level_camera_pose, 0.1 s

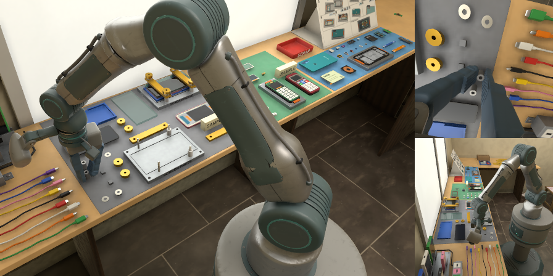R -278 744 632, 0 100 0, -85 0 -53, 13. Base. Camera 760, 4 68 73, 100 -6 0
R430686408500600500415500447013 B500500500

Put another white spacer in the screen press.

R431684408500600500415500447007
